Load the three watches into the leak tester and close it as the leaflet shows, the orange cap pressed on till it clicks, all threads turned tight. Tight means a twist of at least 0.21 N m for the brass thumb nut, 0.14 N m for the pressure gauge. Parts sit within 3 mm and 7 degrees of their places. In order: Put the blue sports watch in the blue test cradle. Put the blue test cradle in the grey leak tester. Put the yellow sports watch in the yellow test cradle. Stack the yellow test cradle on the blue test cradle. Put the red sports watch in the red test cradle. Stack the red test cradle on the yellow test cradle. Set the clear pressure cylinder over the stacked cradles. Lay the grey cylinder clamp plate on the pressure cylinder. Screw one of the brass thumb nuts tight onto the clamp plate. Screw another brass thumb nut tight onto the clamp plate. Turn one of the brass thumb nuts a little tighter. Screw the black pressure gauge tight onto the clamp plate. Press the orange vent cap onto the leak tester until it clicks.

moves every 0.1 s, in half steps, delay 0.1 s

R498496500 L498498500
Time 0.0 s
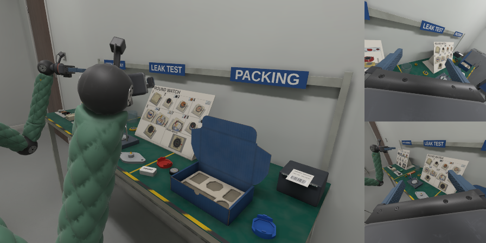C518 R468520397493511599599485508110e433632327 L364524564599507509510491401110e263636543

R496492501 L496492501
R496480499e498484502 L496480501e504484497
R496462499e498466502 L496462499e504466497
R498446498e502452502 L496446499e504452499
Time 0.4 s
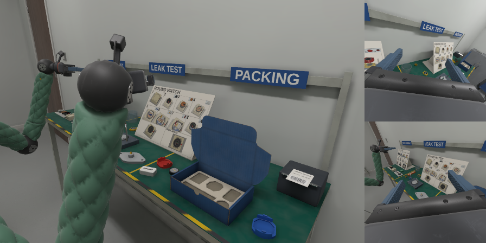C518 R468517397493511599599485508110e434630327 L364522564599507509510491401110e263634544

R496442499e506448501 L496442499e505450505
R498446500e504452501 L498448500e505452503
R498452500e500456502 L498452500e502456500
R498452500e499456504 L498454500e502456498
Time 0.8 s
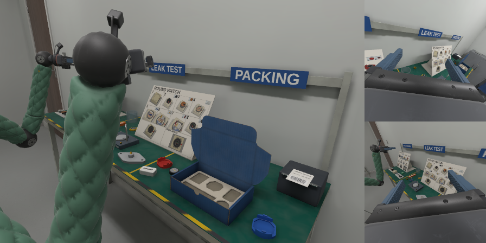C518 R468507397493511599599485508110e435620327 L363511564599507509510491401110e264624545

R496456499e497460505 L496456501e501460494
R496470499e489472506 L496470499e498472486
hold
hold
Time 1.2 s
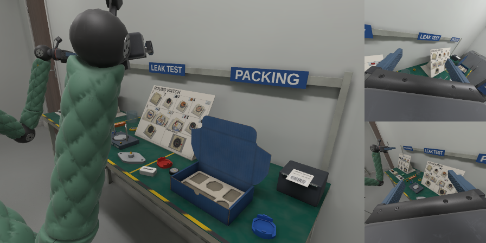C518 R468499397493511599599485508110e434612327 L363504564599507509510491401110e263616544

hold
hold
hold
B500499500
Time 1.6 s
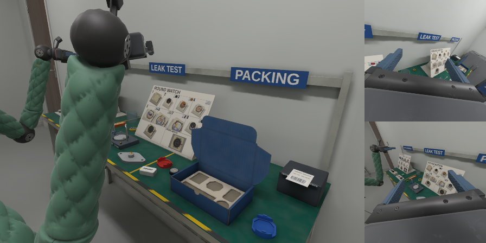C518 R468500397493511599599485508110e433612327 L364504564599507509510491401110e263615543

B500495501
R498496500 B499488502
B499480503
B499472505
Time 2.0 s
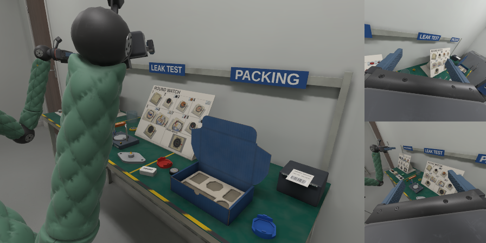C518 R469499396493511599598485509110e435611326 L364504562599507510510491401110e264615542

B499465506
B498458507
B498452507
B498445509
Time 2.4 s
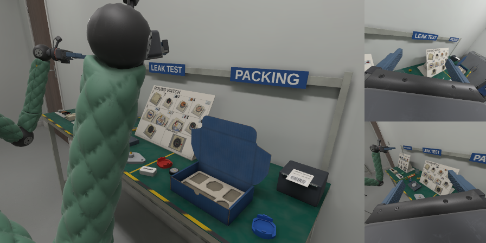C518 R479499387491511599598485510110e444611318 L371504551599507511512491401110e270615531

L501496496 B498441510
B498438510
B498435510
B498433511
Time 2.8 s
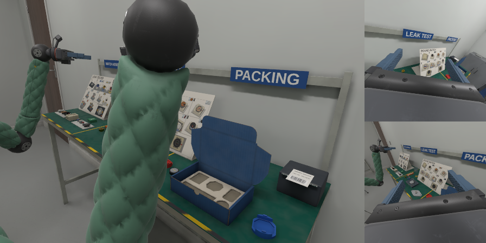C518 R494499373488511599598485513110e460611303 L381504534599507514515491402110e280615511

B497433511
B497432511
B497432511
B498435510
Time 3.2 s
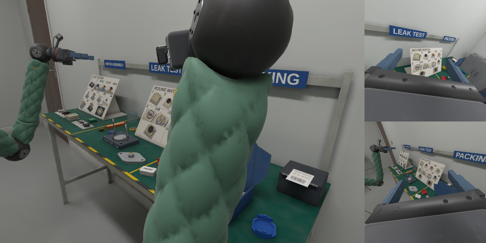C518 R511499357485511598598485516110e480611287 L394504515598507517518491402110e294615489

B498438510
B498443509
B498448508
B498452507
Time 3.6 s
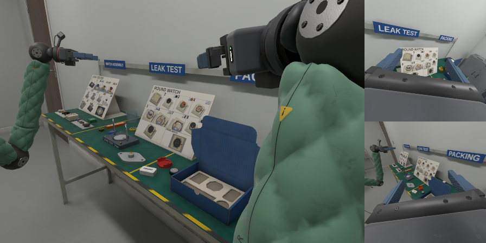C518 R528500344482510598597485519110e499611273 L406504498598507520521491403110e306615469

B498458507
B499466506
B499473505
B499482503
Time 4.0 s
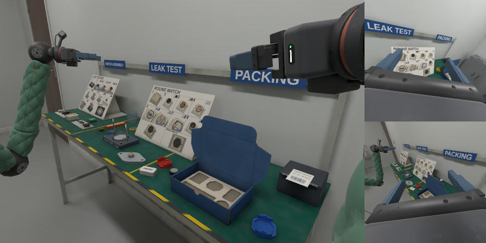C518 R539500335481510598597485521110e512611263 L414504487597507522523491403110e315615456

B500490501
hold
hold
hold
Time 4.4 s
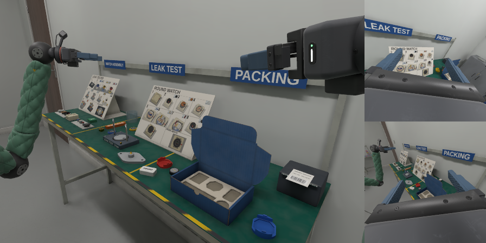C518 R541499334480511597597485521110e516611260 L415504485597507522523491403110e318615452

hold
hold
hold
L502498500
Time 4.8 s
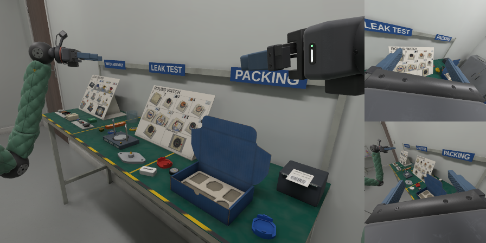C518 R541499334480511597597485521110e515611260 L416504485597507522523491403110e318615452

L510498498498502502500
L519498495497502505500e498484514
L527498492497502507500e494474523
L537500488495504509500e492470528
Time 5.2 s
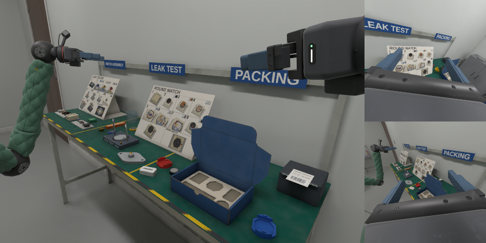C518 R541499334480511597597485521110e515611260 L419504485597510521522490403110e319614454

L544504487494504511500e495464533
L551506488494502513500e492456538
L555512489492502515500e488448540
L555516489493502517500e487442543
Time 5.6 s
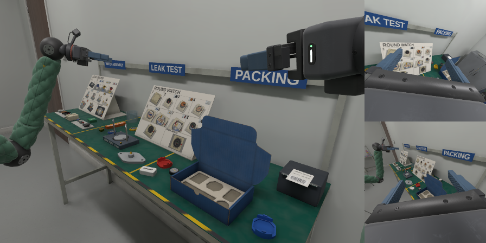C518 R541499334480511597597485521110e515611260 L429506482596519519521488403110e317606460

L555524491491500520500e485438543
L554534495491496522500e481432544
L551542500490494524500e476426542
L544552507490490524500e472426539
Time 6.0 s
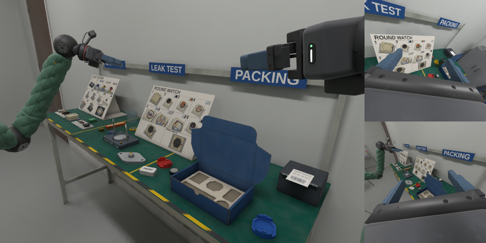C518 R541499334480511597597485521110e515611260 L441512481592534518524485404110e313593470

L535560517490486526500e468420538
L525568526490484526500e465416536
L512572537490480526500e462418530
L497580545490478526500e459420525
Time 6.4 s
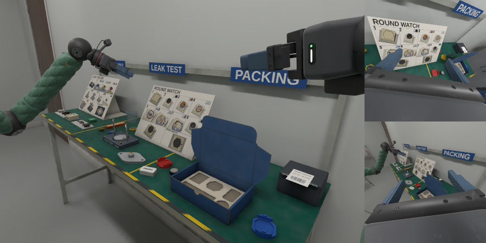C518 R541499334480511597597485521110e515611260 L449525485582551524537484408110e306576477

L485582555490474526500e457420521
L470586564490470524500e454424516
L457584570492468524500e455424511
L445582572491468522500e452432506
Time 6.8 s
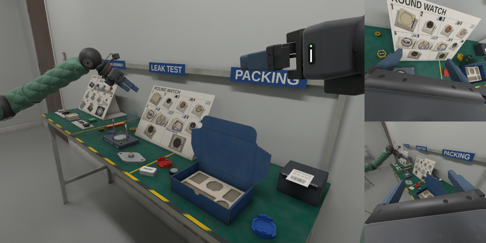C518 R541499334480511597597485521110e515611260 L445543497566566534556486419110e295560482

L433578576493468519500e454438501
L425574575495468517500e455446497
L419570574497466517500e455452495
L417562566496468515500e463458494
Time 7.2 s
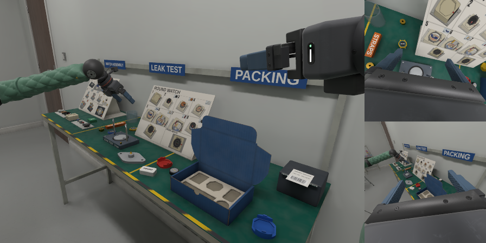C518 R541499334480511597597485521110e515611260 L432559513548576544575491434110e284546482

L417556562496470513500e462466492
L418550558498472511500e466468491
L422544547497476509500e470476491
L431536539499480506500e476480492
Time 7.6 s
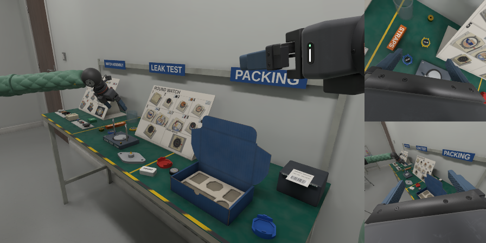C518 R541499334480511597597485521110e515611260 L415571526531580551587497452110e274537479

L440528532499482506500e483482495
L455520523499486504500e491490497
L466514516499490504500e496496499
L481508507500494502500e504502501
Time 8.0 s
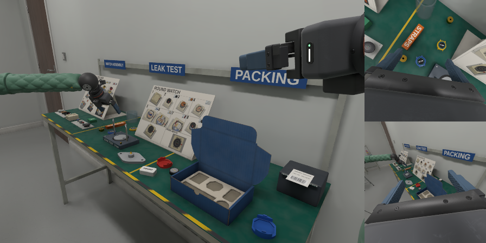C518 R541499334480511597597485521110e515611260 L404577532522582553593499462110e268533477

L492500501e507502503
hold
hold
hold
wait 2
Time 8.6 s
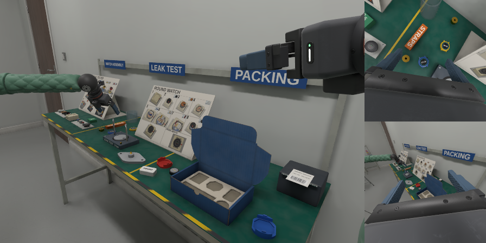C518 R541499334480511597597485521110e515611260 L402578533521582554593500464110e267532477

L499494496
hold
L499494496
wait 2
L500514498500500500461
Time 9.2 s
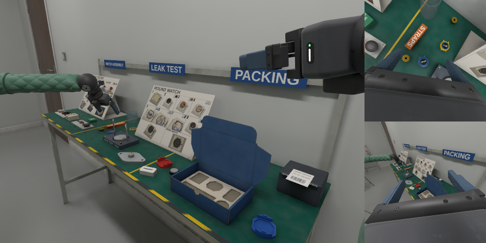C518 R541499334480511597597485521110e515611260 L402578533521582554593500464110e267532477

L502534498
L501558496
L501572496
L501562496
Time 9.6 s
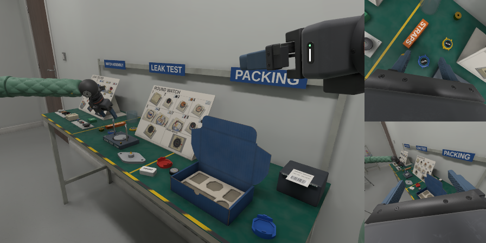C518 R541499334480511597597485521110e515611260 L403587533521582553593500464071e267534477

L499544496
L499518496
hold
L500496498
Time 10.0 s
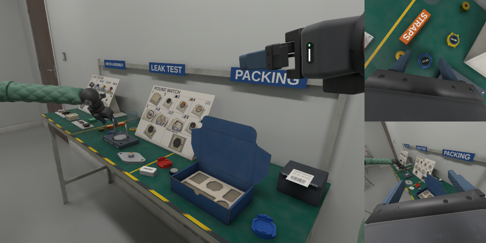C518 R541499334480511597597485521110e515611260 L403595532521582553593500464071e268537477

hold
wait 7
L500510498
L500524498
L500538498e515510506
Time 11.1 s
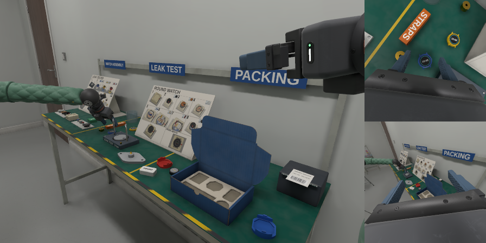C518 R541499334480511597597485521110e515611260 L403597532521582553593500464071e268538477

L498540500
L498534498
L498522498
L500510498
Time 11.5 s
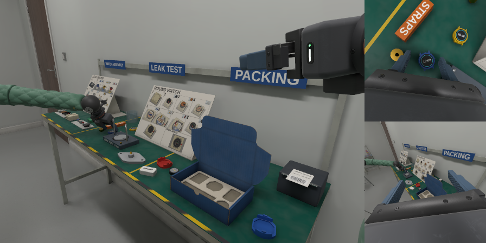C518 R541499334480511597597485521110e515611260 L403605532521582553593500464071e269539477

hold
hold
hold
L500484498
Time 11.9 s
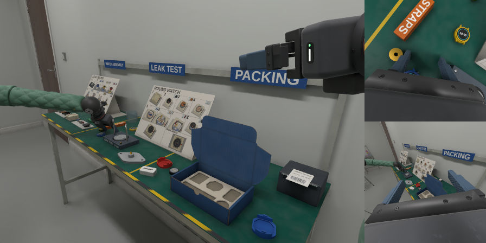C518 R541499334480511597597485521110e515611260 L403606532521582553593500464071e269540477

L500472498
L500458498
L500452498
L498458498
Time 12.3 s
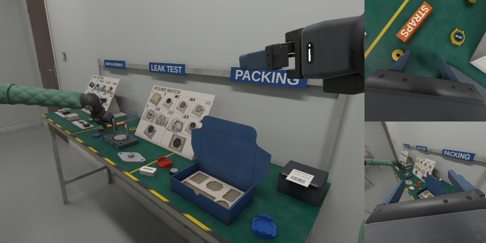C518 R541499334480511597597485521110e515611260 L403600532521582553593500464071e269539477

L498468498
L500482498
hold
hold
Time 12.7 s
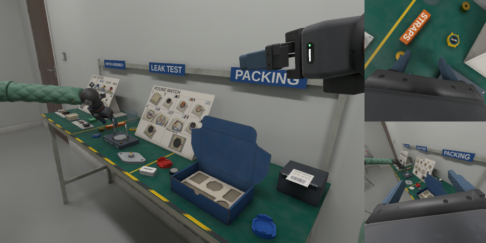C518 R541499334480511597597485521110e515611260 L403595532521582553593500464071e268537477

hold
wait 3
L490496489502500500489
L478496479506498499500
L464496465510496496500
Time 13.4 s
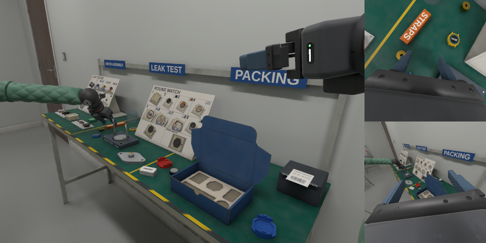C518 R541499334480511597597485521110e515611260 L401595531521581554593500464060e267537476

L453496457511496494500
L446496452514496496500
L450496453512496496500
L463498461508496497500
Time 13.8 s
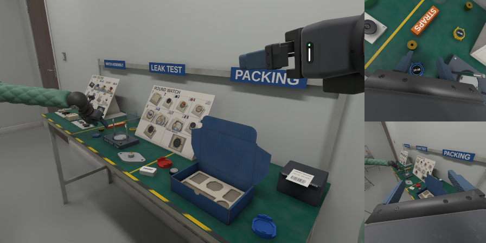C518 R540499334480511597597485521110e515611260 L392595523522576562594500467060e258535471

L476496476
L488498488502500500500
hold
L500498498
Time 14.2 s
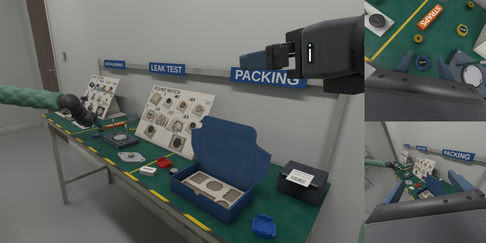C518 R541499334480511597597485521110e515611260 L388595519522574564595500468060e252533468

hold
hold
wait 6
L500510498
L500524498e513506508
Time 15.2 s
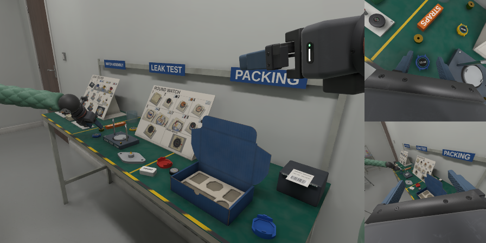C518 R541499334480511597597485521110e515611260 L388595519522574564595500468060e252533468

L500536498
L500538498
L500534498
L500522498
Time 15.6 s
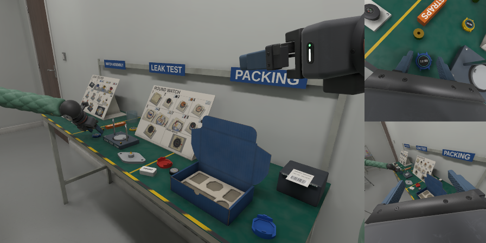C518 R541499334480511597597485521110e515611260 L388603519522574564595500468060e253535468

L500510498
hold
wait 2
L498496498500498500474
hold
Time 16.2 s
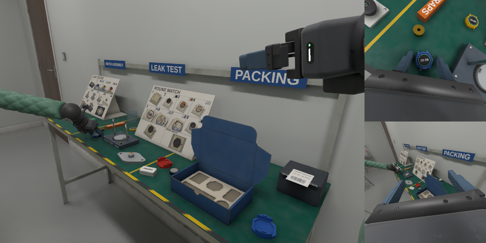C518 R541499334480511597597485521110e515611260 L388605519522574564595500467060e254536469

hold
hold
hold
hold
L499488492
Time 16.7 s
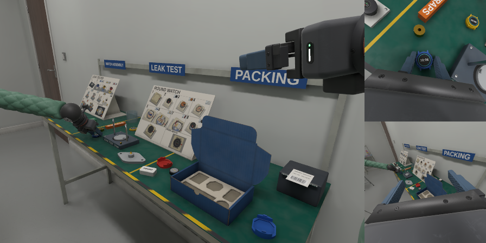C518 R541499334480511597597485521110e515611260 L388605519521574564595500468046e254536469

L497474482500502500500
L504456463
L517440441500504500500
L540440421502506500500
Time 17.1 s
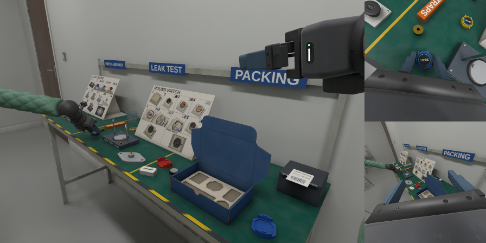C518 R540499334480511597597485521110e515611260 L388600514522574564595500467046e252535468

L564456409500506500500e560518533
L584476407500506500500e584530545
L597486407500506500500e603540550
L597494409500506500500e615542548
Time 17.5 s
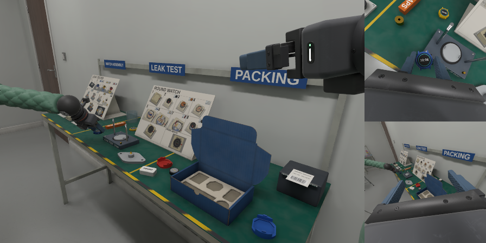C518 R541499334480511597597485521110e515611260 L402592496525574563593500463046e261537473

L597492409500506500500
L599492409500508500500
L599492409500506500500
L597494409500506500500e638542528
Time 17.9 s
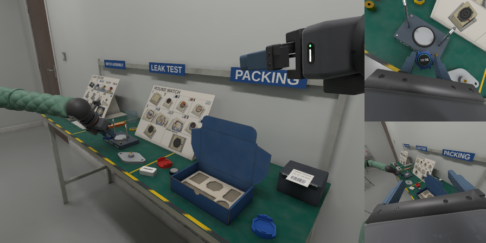C518 R541499334480511597597485521110e515611260 L422591478528574561591500459046e284545482

L595494412500506500500e639534522
L596494414500508500500e640532514
L596492414500508500500e643534505
L597492409500506498500e648532499
